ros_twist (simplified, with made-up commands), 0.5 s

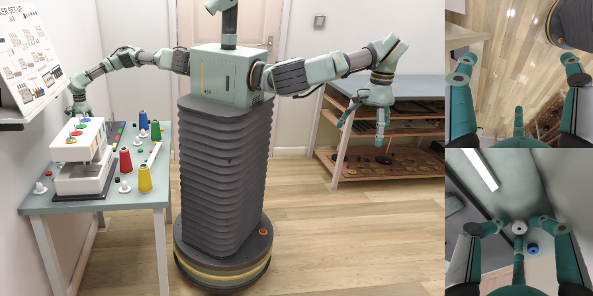R 237 -721 15, 0 0 -100, -36 -93 0, 40, tips 0 -28 147, 24 14 146, -25 14 147. L 164 586 319, 0 0 -100, 0 -100 0, 142, tips 0 82 147, 71 -41 147, -71 -41 147. Base. Camera 1150 662 698, -76 -46 -46, -53 85 3

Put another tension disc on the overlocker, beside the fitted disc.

right_twist: {linear: {x: 0.001, y: 0.001, z: 0.000}, angular: {x: 0.00, y: 0.00, z: 0.00}}
right_gripper: {position: 0.029}
right_thumb: {thumb_x: 0.000, thumb_y: 0.015, thumb_z: 0.000}
right_index: {index_x: -0.011, index_y: -0.005, index_z: 0.000}
right_middle: {middle_x: 0.012, middle_y: -0.006, middle_z: 0.000}
left_twist: {linear: {x: 0.000, y: 0.000, z: 0.000}, angular: {x: 0.00, y: 0.00, z: 0.00}}
left_gripper: {position: 0.142}
left_thumb: {thumb_x: 0.000, thumb_y: 0.000, thumb_z: 0.000}
left_index: {index_x: 0.000, index_y: 0.000, index_z: 0.000}
left_middle: {middle_x: 0.000, middle_y: 0.000, middle_z: 0.000}
cmd_vel: {linear: {x: 0.000, y: 0.000}, angular: {z: 0.000}}
